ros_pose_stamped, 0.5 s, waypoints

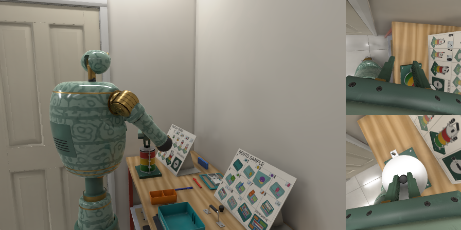R 423 -15 1044, 30 25 -92, 63 -78 0, 18. L 426 225 1118, 39 -1 -92, 61 -75 27, 39. Base. Camera -785 -1116 1539, 80 58 -17, 59 -81 0
right_pose: {position: {x: 0.4229, y: -0.0150, z: 1.0437}, orientation: {x: -0.924, y: -0.326, z: -0.188, w: 0.069}}
right_gripper: {position: 0.0176}
left_pose: {position: {x: 0.4258, y: 0.2251, z: 1.1184}, orientation: {x: 0.916, y: 0.348, z: 0.185, w: 0.076}}
left_gripper: {position: 0.0394}
base: {forward: 0.0000, left: 0.0000, turn_left: 0.000}

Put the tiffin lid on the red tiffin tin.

right_pose: {position: {x: 0.4253, y: -0.0163, z: 1.0386}, orientation: {x: -0.923, y: -0.325, z: -0.194, w: 0.070}}
right_gripper: {position: 0.0000}
left_pose: {position: {x: 0.4259, y: 0.2250, z: 1.1186}, orientation: {x: 0.916, y: 0.348, z: 0.185, w: 0.076}}
base: {forward: 0.0000, left: -0.0001, turn_left: 0.000}
